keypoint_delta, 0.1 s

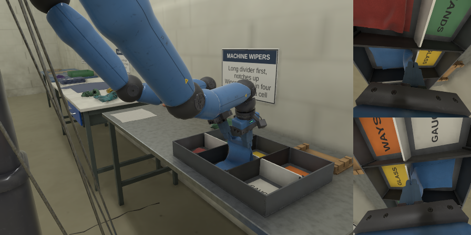R 251 386 904, 15 96 23, -83 24 -51, 3. L 195 386 996, 36 92 -15, 83 -24 51, 2. Base. Camera 512, -1 29 96, 100 5 0

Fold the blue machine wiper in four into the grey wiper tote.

R488506490497501495504498500 L489505486493503502501501506 B500500500
